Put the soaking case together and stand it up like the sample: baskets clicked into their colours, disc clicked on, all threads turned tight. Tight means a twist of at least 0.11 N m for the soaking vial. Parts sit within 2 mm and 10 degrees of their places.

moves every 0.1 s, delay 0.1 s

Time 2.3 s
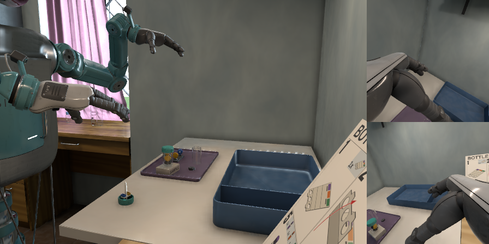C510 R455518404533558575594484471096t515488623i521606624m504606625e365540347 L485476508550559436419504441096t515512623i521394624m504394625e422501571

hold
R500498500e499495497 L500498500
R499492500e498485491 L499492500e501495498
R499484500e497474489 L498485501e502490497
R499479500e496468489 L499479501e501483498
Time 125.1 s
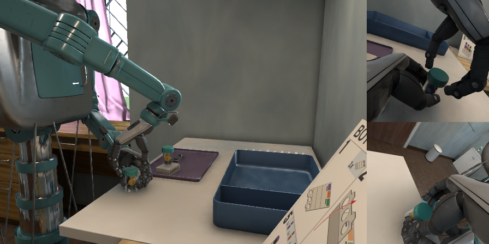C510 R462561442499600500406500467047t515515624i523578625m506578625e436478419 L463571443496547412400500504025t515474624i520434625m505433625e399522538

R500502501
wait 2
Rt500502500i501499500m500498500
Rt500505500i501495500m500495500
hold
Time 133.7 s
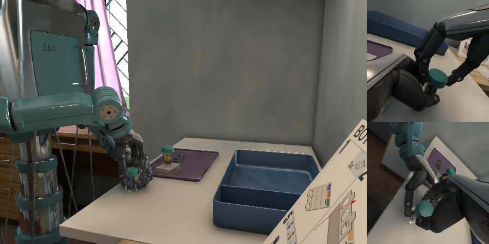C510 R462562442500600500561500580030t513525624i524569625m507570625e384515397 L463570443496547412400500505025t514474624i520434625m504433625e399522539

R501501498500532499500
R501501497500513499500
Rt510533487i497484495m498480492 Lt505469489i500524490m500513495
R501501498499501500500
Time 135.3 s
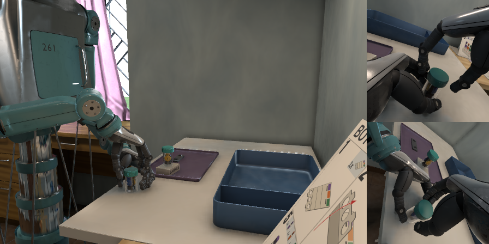C510 R462562442500600500581500559056t513512624i524583626m506583626e377518402 L463571443496547412400500505053t514487624i520419625m504419625e399522539

hold
Lt501500500
R500495499500495500500 L500498502
R500487497500487500500 L500497505
R498478492500482500500 L500493509
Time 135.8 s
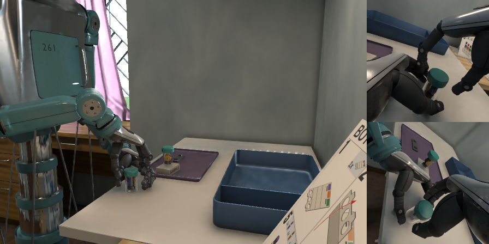C510 R462561442500600500579500561057t514511624i524582626m506582626e377518401 L463571443496547412400500505056t515489625i521418625m504418625e399522539

R496471486500480500500t501501501 L501488513
R494467481500480500500 L501482520
R493467479500480501500t501501500 L501475525
R493468478500480501500 L501471529
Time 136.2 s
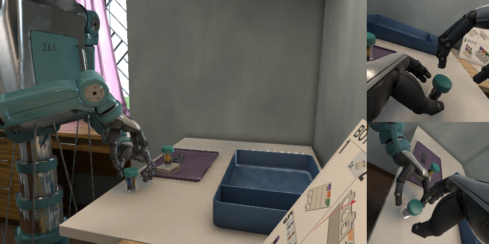C510 R460548435501600500557500582056t515511625i524582626m506582626e384511388 L463564450496547412400500505056t515488624i521418625m504418625e396522548

R493468478500481501500 L501470531
R495476483501486500500 L501475528
R498488492501493500500 L501483523
R500497498500498501500 L501491514
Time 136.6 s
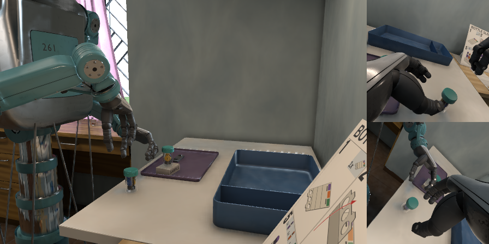C510 R458537428501600500536499593056t515512624i524582626m506582626e387506382 L463553462496547412400500505056t515488624i521418625m504418625e394519560

R500500500 L501496506
hold
hold
hold
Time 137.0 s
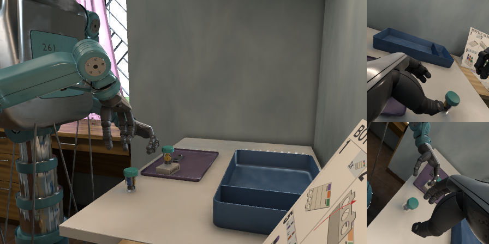C510 R458537427500600500535500594056t515512624i524582626m506582626e387506382 L464552465496547412400500505056t515488624i521418625m504418625e394518562

hold
hold
hold
hold
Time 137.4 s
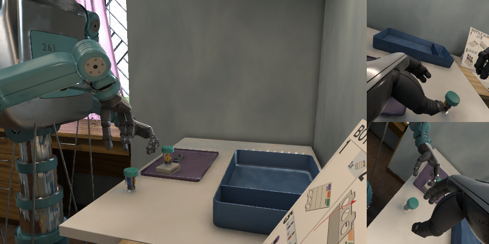C510 R458537427500600500535500593056t515512624i524582626m506582626e387506382 L464552465496547412400500505056t515488624i521418625m504418625e394518562

hold
hold
hold
hold
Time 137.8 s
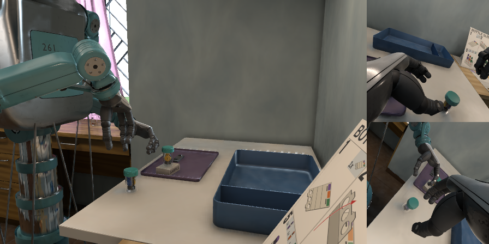C510 R458537427500600500535500593056t515512624i524582626m506582626e387506382 L464552465496547412400500505056t515488624i521418625m504418625e394518562

done
